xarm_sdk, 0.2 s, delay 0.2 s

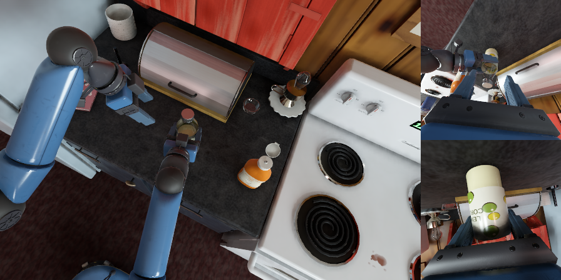R 829 0 97, 87 25 -42, -27 96 1, 71. L 762 86 250, 25 -34 -91, 81 59 0, 62. Camera 530 -156 756, 41 10 -90, 44 -89 10
right.set_servo_cartesian([828.7, -0.1, 97.1, 179.3, 65.0, -164.8])
right.set_gripper_position(645)
left.set_servo_cartesian([762.4, 85.6, 249.6, -179.9, 24.8, 126.4])
left.set_gripper_position(562)

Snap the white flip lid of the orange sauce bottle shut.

right.set_servo_cartesian([827.6, 0.3, 96.1, 179.5, 65.2, -164.6])
right.set_gripper_position(850)
left.set_servo_cartesian([761.9, 85.6, 250.0, -179.9, 24.9, 126.4])
